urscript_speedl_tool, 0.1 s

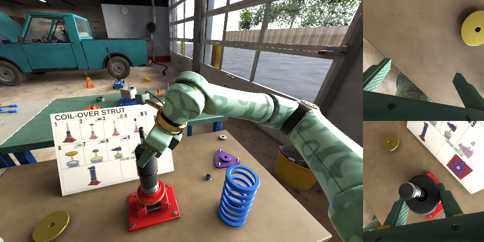R -94 281 309, -51 85 12, 22 -1 98, 48. L -394 376 84, 0 100 0, 60 0 80, 110. Base. Head -33 30. Camera 514, 0 50 87, 100 0 0

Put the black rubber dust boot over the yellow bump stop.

speedl(in_tool([-0.011, -0.002, 0.023, 0.00, 0.00, 0.00]), a=5) # right
rq_move(149) # right
speedl(in_tool([0.000, 0.000, 0.000, 0.00, 0.00, 0.00]), a=5) # left
rq_move(0) # left
set_base([0.000, 0.000, 0.00])
set_head([0.00, 0.00])
